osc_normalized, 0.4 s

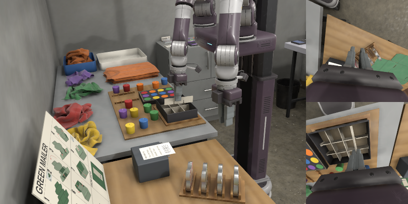R 360 178 108, 8 0 -100, 0 100 0, 1. L 315 542 159, 0 1 -100, -20 98 1, 16. Base. Camera 746 1337 634, -21 -89 -40, -96 26 -8

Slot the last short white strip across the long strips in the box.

[0.011, 0.003, -0.037, 0.000, 0.000, 0.000, 1.00, 0.000, 0.000, 0.000, 0.000, 0.000, 0.000, 0.65, 0.000, 0.000, 0.000]
